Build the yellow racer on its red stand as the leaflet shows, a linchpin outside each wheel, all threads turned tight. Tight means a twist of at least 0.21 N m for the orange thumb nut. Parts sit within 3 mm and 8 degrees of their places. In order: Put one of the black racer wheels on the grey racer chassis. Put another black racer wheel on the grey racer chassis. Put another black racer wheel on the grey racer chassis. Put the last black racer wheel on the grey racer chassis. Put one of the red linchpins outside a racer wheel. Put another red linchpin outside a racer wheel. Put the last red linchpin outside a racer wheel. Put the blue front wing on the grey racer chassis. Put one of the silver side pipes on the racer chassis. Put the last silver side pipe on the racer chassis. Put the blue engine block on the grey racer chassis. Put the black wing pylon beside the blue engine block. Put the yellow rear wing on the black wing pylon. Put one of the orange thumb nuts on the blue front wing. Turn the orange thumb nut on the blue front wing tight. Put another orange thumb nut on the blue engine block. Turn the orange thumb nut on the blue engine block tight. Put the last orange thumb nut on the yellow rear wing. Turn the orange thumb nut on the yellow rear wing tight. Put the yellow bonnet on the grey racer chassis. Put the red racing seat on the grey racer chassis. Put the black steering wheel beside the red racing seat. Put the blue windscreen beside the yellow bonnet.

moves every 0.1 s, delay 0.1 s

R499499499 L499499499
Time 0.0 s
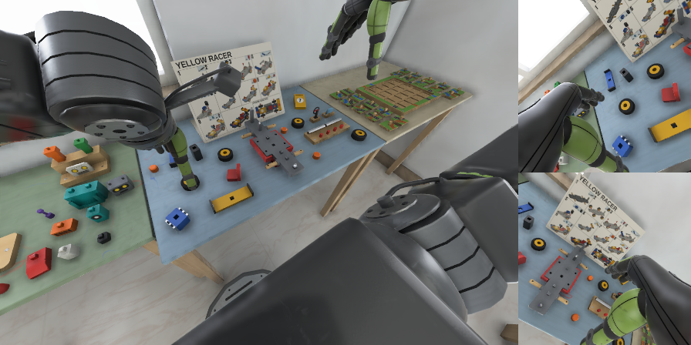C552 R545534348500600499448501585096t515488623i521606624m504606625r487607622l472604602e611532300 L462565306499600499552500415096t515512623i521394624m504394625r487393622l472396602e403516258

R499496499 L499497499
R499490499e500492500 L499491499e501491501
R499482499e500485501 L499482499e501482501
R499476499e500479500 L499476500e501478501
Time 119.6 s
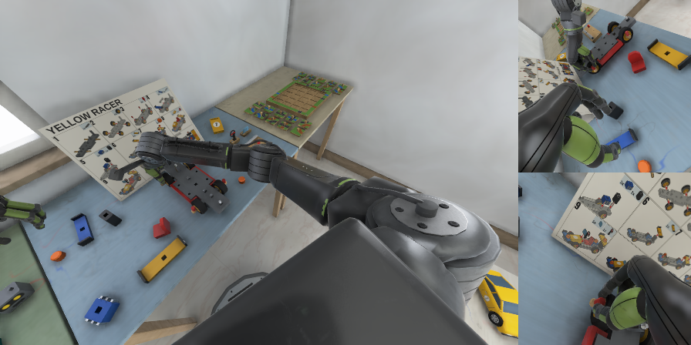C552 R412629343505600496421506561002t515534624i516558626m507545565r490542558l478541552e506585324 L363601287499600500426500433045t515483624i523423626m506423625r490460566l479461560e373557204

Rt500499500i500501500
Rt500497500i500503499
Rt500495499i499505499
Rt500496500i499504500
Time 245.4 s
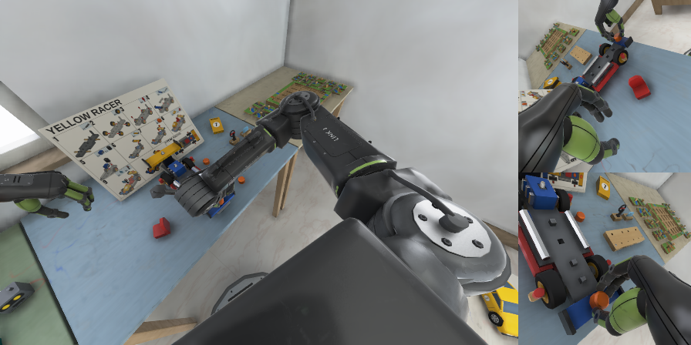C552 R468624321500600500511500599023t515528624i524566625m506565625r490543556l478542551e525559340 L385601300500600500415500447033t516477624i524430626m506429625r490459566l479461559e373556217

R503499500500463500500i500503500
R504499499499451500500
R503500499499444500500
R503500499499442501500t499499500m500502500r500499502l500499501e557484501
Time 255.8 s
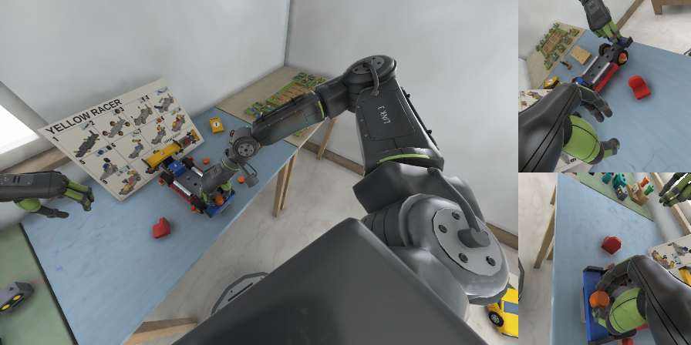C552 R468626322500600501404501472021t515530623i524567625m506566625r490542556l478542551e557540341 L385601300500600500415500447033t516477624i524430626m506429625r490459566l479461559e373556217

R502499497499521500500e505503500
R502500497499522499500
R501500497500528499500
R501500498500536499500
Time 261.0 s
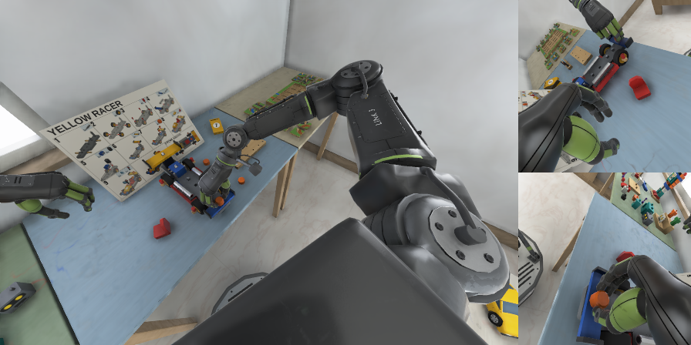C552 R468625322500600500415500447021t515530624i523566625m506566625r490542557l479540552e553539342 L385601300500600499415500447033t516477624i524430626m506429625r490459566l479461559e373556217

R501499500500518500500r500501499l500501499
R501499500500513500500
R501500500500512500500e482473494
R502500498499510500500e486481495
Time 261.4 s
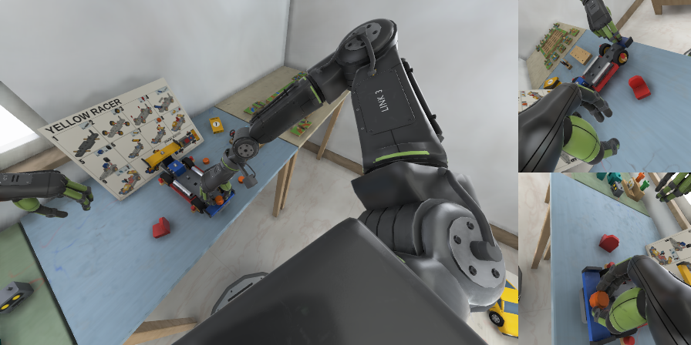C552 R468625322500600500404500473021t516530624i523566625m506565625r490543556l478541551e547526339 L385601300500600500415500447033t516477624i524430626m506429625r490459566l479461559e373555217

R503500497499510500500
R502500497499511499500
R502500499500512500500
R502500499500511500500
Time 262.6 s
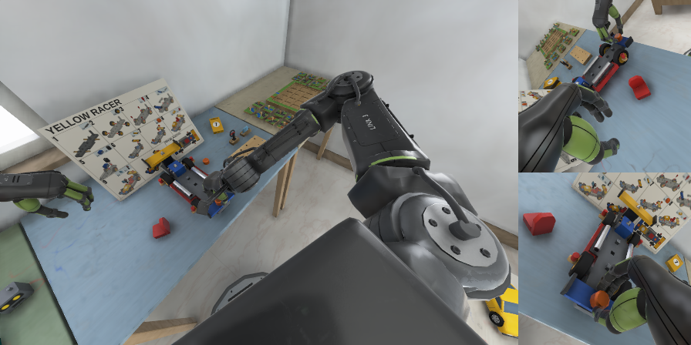C552 R467625322500600500438500578021t515530624i523566625m506566625r490543556l478541551e542554343 L385601300500600499415500447033t516477624i524430626m506429625r490459566l479461559e373556217

R500499500501553499500
R500499500501546499500t503513496e454508490
R501499500501531499500e469498493
R501499500501513499500
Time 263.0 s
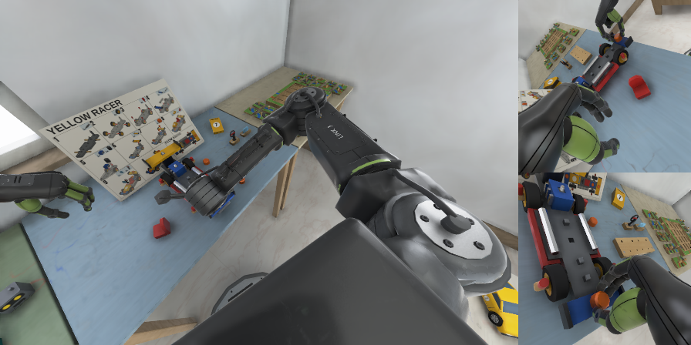C552 R467625321499600501506499600021t514529624i523565625m506565625r490543556l478541551e524557340 L385601300500600499415500447033t516477624i524430626m506429625r490459566l479461559e373556217

R501499500500503499500
hold
Rt503512497i500495499m500495498
Rt501505499i500498500m500498499
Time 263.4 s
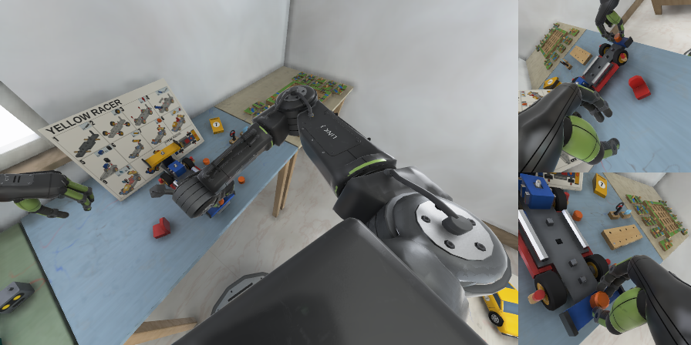C552 R467625321500600501512499599021t515529624i524565625m506565625r490543556l478541551e523557340 L385601300500600500415500447033t516477624i524430626m506429625r490459566l479461559e373556217

Rt500499500i500501500m500501500
R501499500500488500500t500498500i500503500m500502500
R502499500499472500500t500496500i500504500m500504500e521487506
R503499499499460500500i500502500
R504499499499453500500e543483507
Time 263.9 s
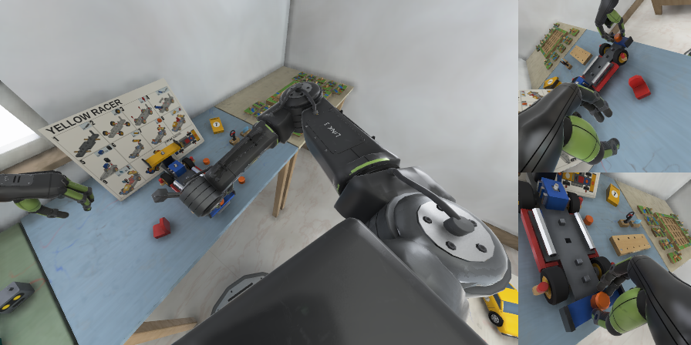C552 R467625322500600500484500599028t515526624i524569625m506569625r490543556l478541551e531553342 L385601300500600500415500447033t516477624i524430626m506429625r490459566l479461559e373556217

R504499499499450501500t500498500m500501500r500498503l501498502e548481504
R503499498499449501500i500501500r500498506l501498505e548481501
R502499498499449501500r500498506l500498505
R502500499499449501500r500500503e533479496
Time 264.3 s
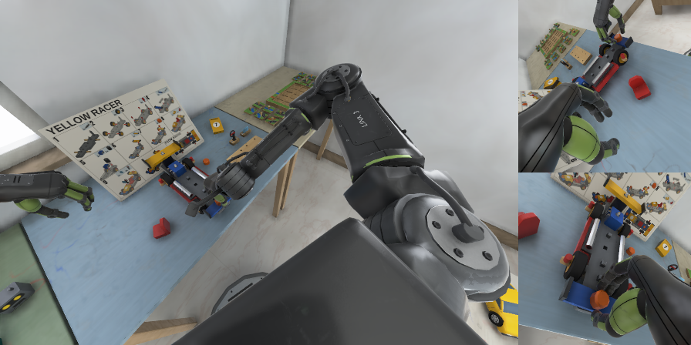C552 R468625321501600500420501561031t515524624i524570625m506570625r490541560l479539554e550545343 L385601300500600500415500447033t516477624i524430626m506429625r490459566l479461559e373556217

R502499500499455502500r500500502l500500502
R501498500499463502500m501500500r500500502l501500502e496465494
R501499499499467501500
R501498501500475501500r500500502l500500501e467455489
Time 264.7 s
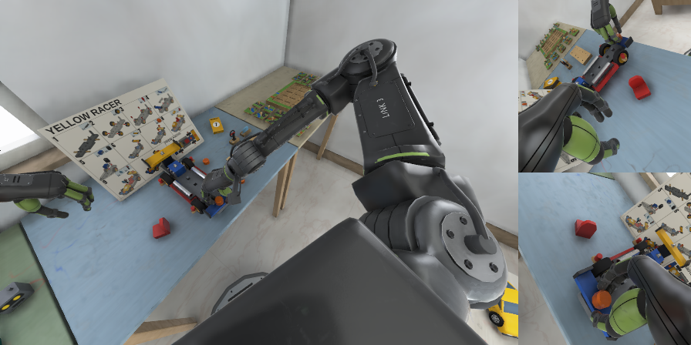C552 R468626321501600500400501499032t515523624i524570625m506571625r490540564l479539558e549529339 L385601300500600499415500447033t516477624i524430626m506429625r490459566l479461559e373556217

R500497503500486501500
R499498502500491501500e497499500
R499500500501492501500i500501500l500500501e514521507
R501500499500492501500r500500501
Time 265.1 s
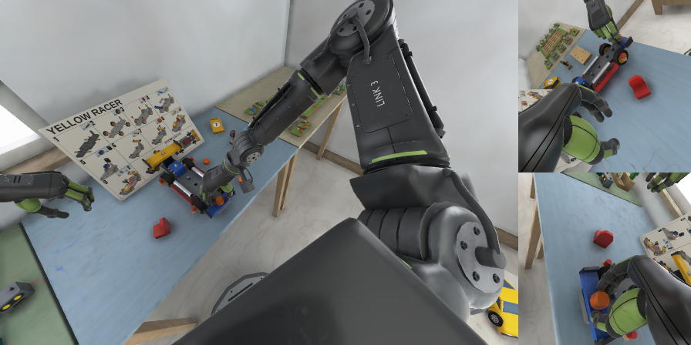C552 R468625322500600500403500477032t515523624i524570625m507571625r490540565l478539558e547527339 L385601300500600500415500447033t516477624i524430626m506429625r490459566l479461559e373556217

R503499500500492500500e522530507
R502499500500492500500
R501499499500492500500
R500499499500493500500
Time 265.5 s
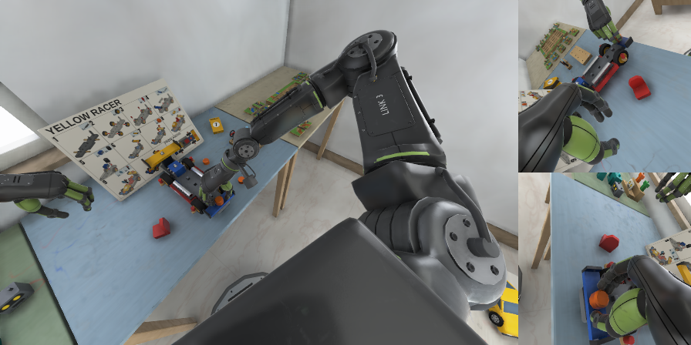C552 R468625322500600500406500465033t515523624i524571625m507571625r490540566l478539559e553537341 L385601300500600500415500447033t516477624i524430626m506429625r490459566l479461559e373556217

R500499499500493501500e506516502
R501499499500492501500
R501500500501492500500e502515501
R501500500501493500500
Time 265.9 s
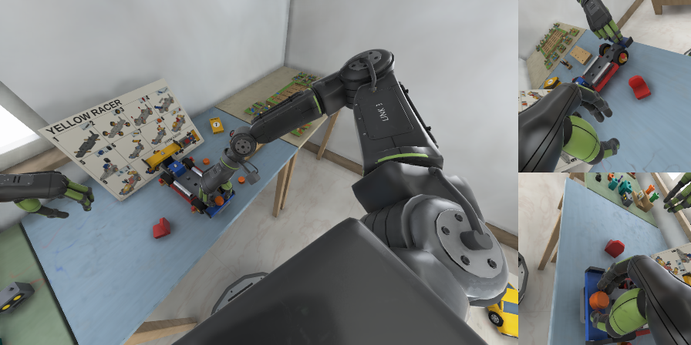C552 R468625322500600500411500454033t515523624i524571625m507571625r490540566l478539559e556543342 L385601300500600500415500447033t516477624i524430626m506429625r490459566l479461559e373556217

R501499499500491500500e501515501
R500498500501477500500e497529503
R500500500501460500500
R500500500500452500500
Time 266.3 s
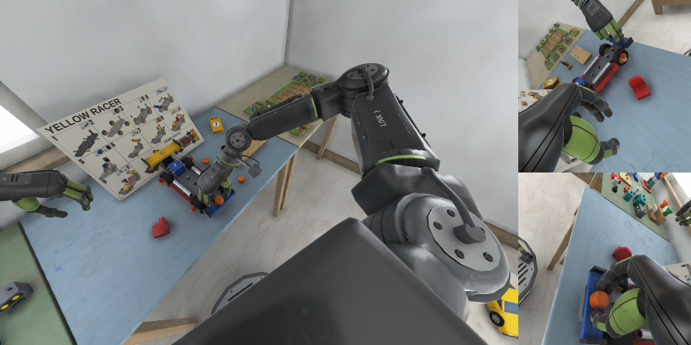C552 R468625322500600501427501432033t515523624i524571625m507571625r490540566l478539559e553553343 L385601300500600500415500447033t516477624i524430626m506429625r490459566l479461559e373556217

R500499500500450500500t500503500i500498500m500497500
R500499499501453500500t501503500i500499500m500499500e458506499
R500499498501460500500t500501500i500499500m500498500 Le500502502
R500499499501475500500t500504500i500496500m500495500
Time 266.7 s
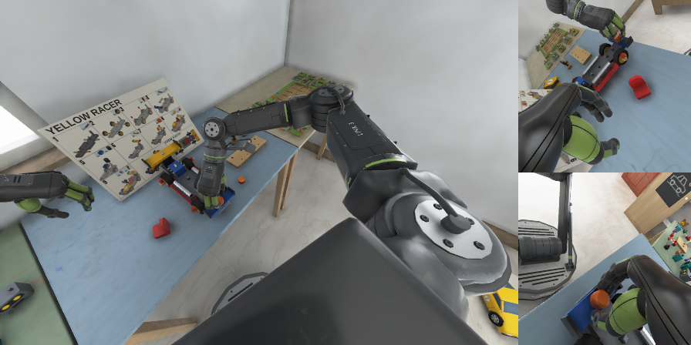C552 R468626322499600500491500400029t515526624i524570625m507569625r490540566l478539559e537558342 L385601300500600500415500447033t516477624i524430626m506429625r490459566l479461559e373556217

R501499500501490499500e487497499
Ri500496500m500496500
Rt500501500i500499500m500498499
Rt501506498i500498499m499496498r500500499l501500499
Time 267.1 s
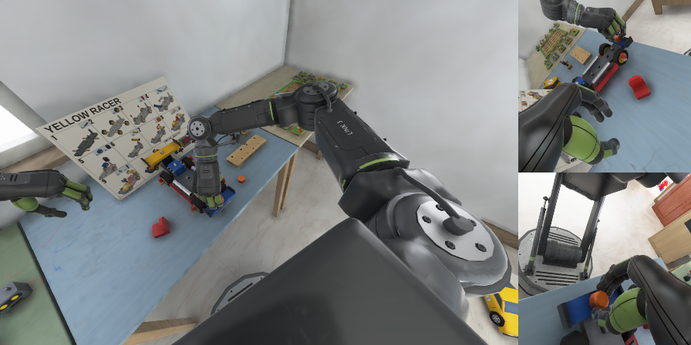C552 R468624322500600500506500400024t515528624i524567625m507566626r490540566l478539559e534556342 L385600300500600500415500447033t516477624i524430626m506429625r490459566l479461559e373555217

Rt501511497i499495498m499494497r500500497l501501497
Rt501513496i499494498m499493497
R501499500500501500500i499493499m500492498r500500497l501500497
R501499500500513501500r500500497l500500498
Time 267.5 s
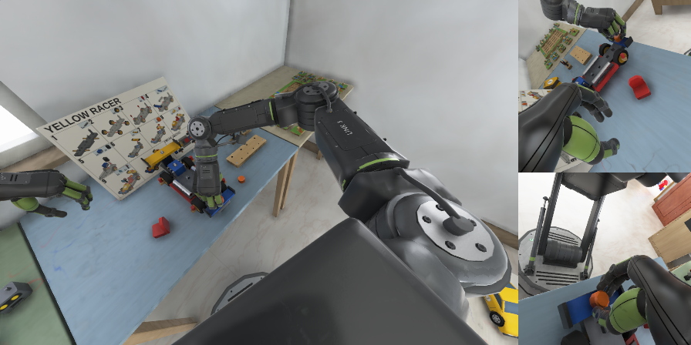C552 R468624322500600500506500400021t515530623i524567625m506565625r491540563l479540556e534556342 L385600300500600500415500447033t516477624i524430626m506429625r490459566l479461559e373555217

R502499500500529501500t502511497l500500498
R503499500499541500500m500493497r499500497l500500498e536496502
R503499500499548500500
R502499500500548501500r500501497l500501498
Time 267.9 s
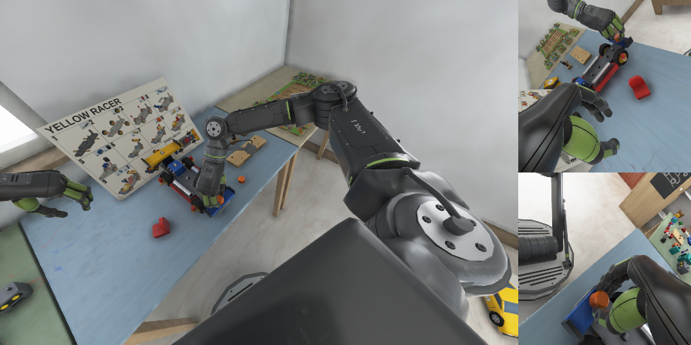C552 R468625322501600500451501413021t515530624i524566625m506565625r490540559l479539553e549555343 L385601300500600500415500447033t516477624i524430626m506429625r490459566l479461559e373556217

R502499499499544501500e530485498
R502499499499539500500
R502499499499532500500t501511497r500501499l500501499e510476498
R502499498500525501500
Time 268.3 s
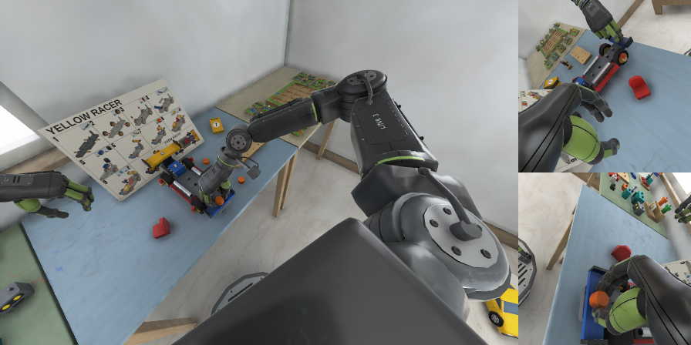C552 R468626322501600500411500455021t515530624i524566625m506565625r490541557l478541552e557547342 L385601300500600499415500447033t516477624i524430626m506429625r490459566l479461559e373556217

R501499498500522500500
R502499498499522499500r499501499l500501499e495482498
R502499497499523499500
R502499496499524500500
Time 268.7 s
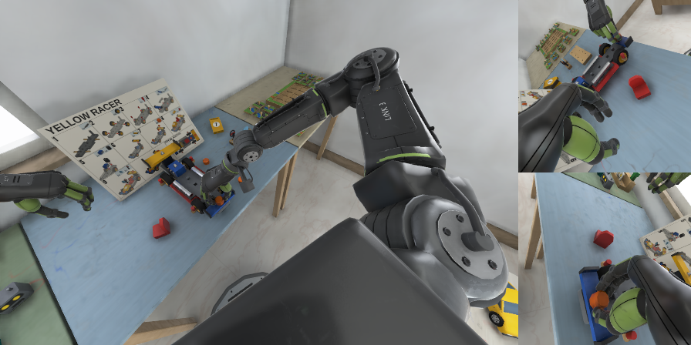C552 R468625322501600500401501488021t514530624i524566625m506565625r490542556l478542551e557540341 L385601300500600499415500447033t516477624i524430626m506429625r490459566l479461559e373556217

R502500497500525500500
R502500498500526499500
R501500498500534499500
R501500498500544499500t504511497i499494498e481524503 Le500500502
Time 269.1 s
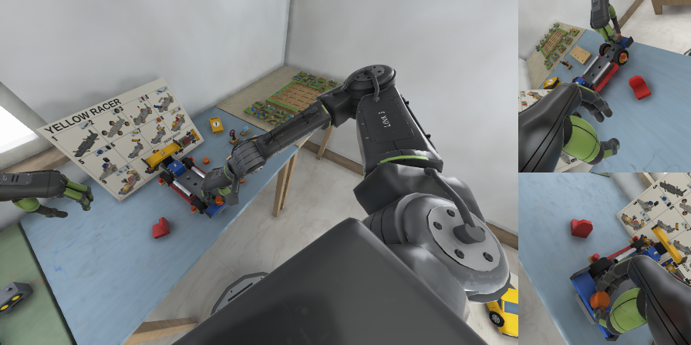C552 R468625322500600500405500531021t513530623i524566625m506566625r490542556l478542551e559550342 L385600300500600500415500447033t516477624i524430626m506429625r490459566l479461559e373555217

R500500499500550499500
R500500499500552499500
R499499499501552499500e449519500
R499499500501551499500
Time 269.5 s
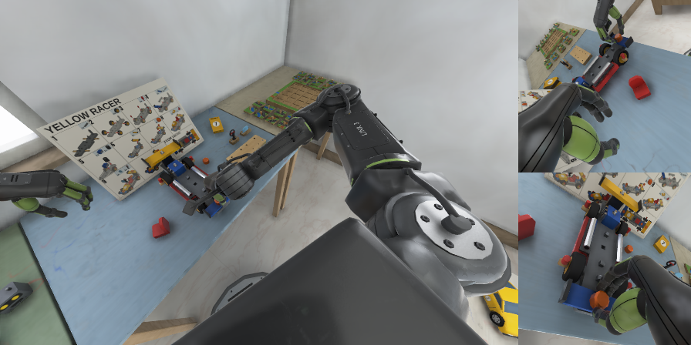C552 R467625322499600500454500589021t514529624i524566625m506565625r490542556l478542551e541560343 L385600300500600500415500447033t516477624i524430626m506429625r490459566l479461559e373555217

R499499500501547499500e452511493
R500499500500541498500t503512497i499496499m500495498e457495493
R500498500501527498500t501505499i500498499m500498499e469487495
R500498500501511499500t500499500i500501500m500501500
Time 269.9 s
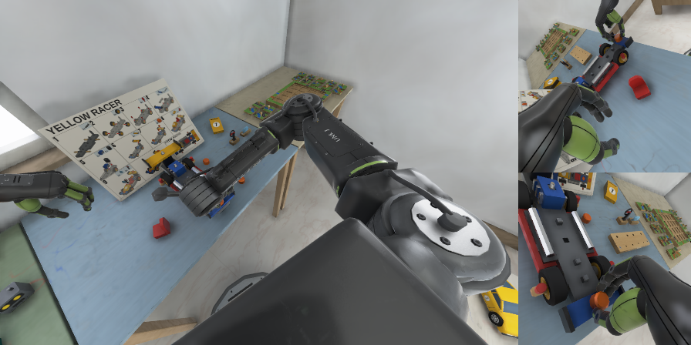C552 R467625321500600501510499600022t514528624i524565625m506565625r490542556l478542551e525560340 L385601300500600500415500447033t516477624i524430626m506429625r490459566l479461559e373556217

R501498500500493500500t501497500i500503500m500502500e500485501
R502499500499476499500t501497500i500504500m500503500e513477505
R504499499499463499500
R504500499499456500500t500499500i500501500
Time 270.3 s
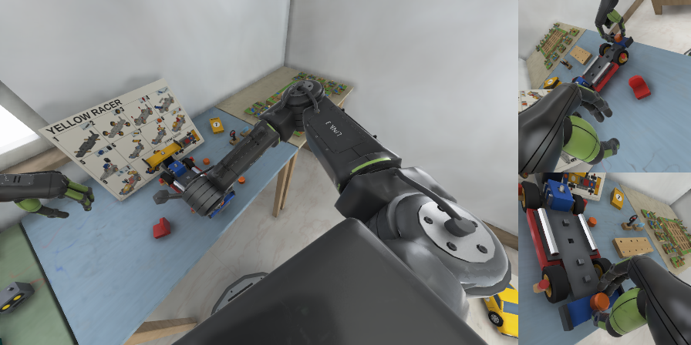C552 R467625321501600501479500598029t514525624i524569625m506568625r490542556l478542551e530553342 L385601300500600500415500447033t516477624i524430626m506429625r490459566l479461559e373555217

R503500499499453501500i500501500m500502500r500500503l500498503
R503499499499452501500t501499500m500502500r500499504l500499503e549487502
R503499499499451501500m500502500r501497504l501497504
R502499500500451501500t501499500r500499505l501499505e537480497
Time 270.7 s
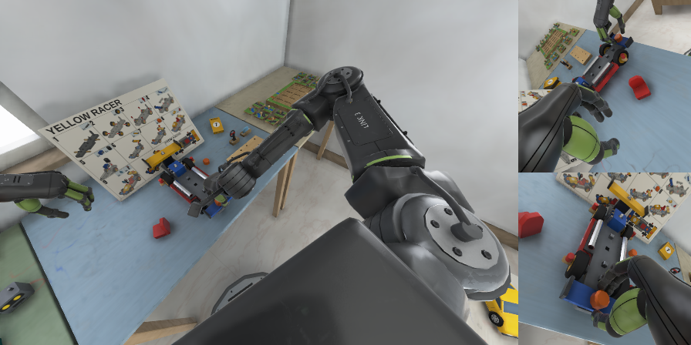C552 R468626321501600500419501558031t515524624i524570625m506570625r490541560l478540554e550547343 L385601300500600500415500447033t516477624i524430626m506429625r490459566l479461559e373556217

R502499500500454501500i500501500r500499505l500500503
R502499500499457501500r500501503l500500503e500463494
R501499500498465502500i500501501r500500503l501499503
R500497501499479502500t500505499i500499500m500497499r500500501l501499501
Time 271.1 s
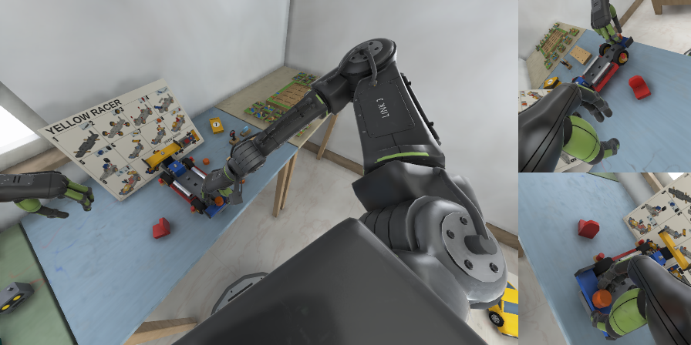C552 R468626321501600500400501497033t515524624i524571625m506572625r490541565l478539559e551532340 L385601300500600499415500447033t516477624i524430626m506429625r490459566l479461559e373555217

R500498501500488501500t501510498i499496499m500494498r500500498l501501498e480475494
R501499500500491500500t501513497i499494498m500493498l501500497e482482495
R500499502500493500500i499495499r500500497l501500497e489489497
R500499502501493501500t500505499i500497500r500500497l500500498e497499500
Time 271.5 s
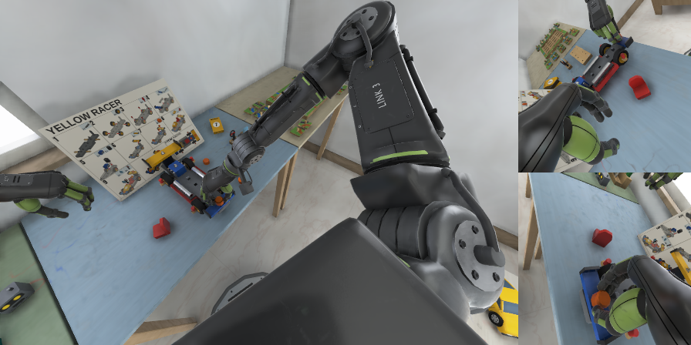C552 R468626322501600500402501481022t516531623i523568624m506568624r490540563l479539556e545524338 L385601300500600500415500447033t516477624i524430626m506429625r490459566l479461559e373555217

R500499501501492501500t499503500m500497500l500500498e505509503
R500499500501491500500t499505499r500500497l500500498
R500499499500492500500t498508498i500497499m500496499l500501498
R501499500t498509498r500501497l500501498
